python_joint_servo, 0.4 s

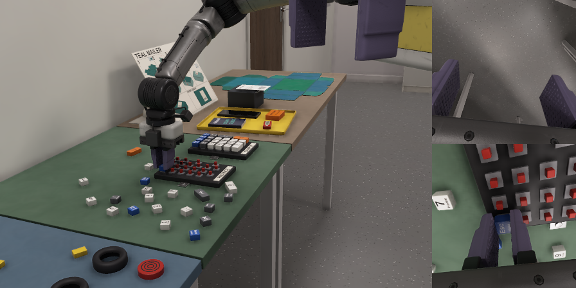R joints 72 71 -109 101 75 -56 -9, 415 -449 799, 0 0 -100, -70 72 -1, 17. L joints 102 51 -85 125 105 -97 76, 402 200 1154, 0 0 -100, 0 -100 0, 94. Torso joints 361. Camera 677 563 1207, -35 -88 -33, -92 38 -4
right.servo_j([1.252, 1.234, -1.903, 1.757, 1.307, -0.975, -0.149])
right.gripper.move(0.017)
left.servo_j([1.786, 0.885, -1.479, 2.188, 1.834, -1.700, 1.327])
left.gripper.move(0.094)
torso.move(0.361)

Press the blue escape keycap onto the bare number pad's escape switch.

right.servo_j([1.255, 1.237, -1.901, 1.760, 1.310, -0.981, -0.152])
right.gripper.move(0.032)
